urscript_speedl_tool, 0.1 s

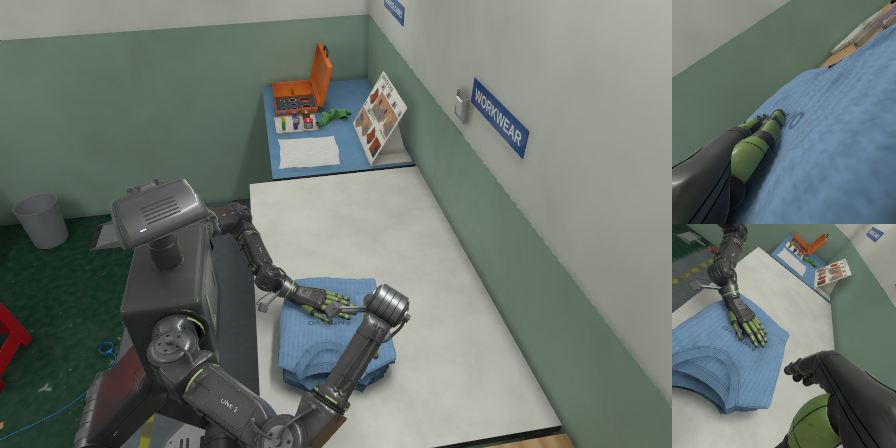R 62 881 743, 0 100 0, -2 0 100, 96, tips 15 -12 123, 21 106 124, 4 106 126, -13 107 122, -28 105 102. L -57 1160 1012, 44 88 -15, -84 47 28, 30, tips 55 -104 74, 27 -144 97, 4 -154 102, -17 -145 98, -40 -124 85. Base. Camera 1173, -1 61 79, 100 2 0

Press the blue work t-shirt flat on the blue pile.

speedl(in_tool([0.000, 0.000, 0.000, 0.00, 0.00, 0.00]), a=5) # right
rq_move(0) # right
set_thumb([0.000, 0.000, 0.000]) # right
set_index([0.000, 0.000, 0.000]) # right
set_middle([0.000, 0.000, 0.000]) # right
set_ring([0.000, 0.000, 0.000]) # right
set_little([0.000, 0.000, 0.000]) # right
speedl(in_tool([0.005, -0.019, -0.040, 0.00, 0.00, 0.00]), a=5) # left
rq_move(176) # left
set_thumb([0.000, 0.000, 0.000]) # left
set_index([0.000, 0.000, 0.000]) # left
set_middle([0.000, 0.000, 0.000]) # left
set_ring([0.000, 0.000, 0.000]) # left
set_little([0.000, 0.000, 0.000]) # left
set_base([0.000, 0.000, 0.00])
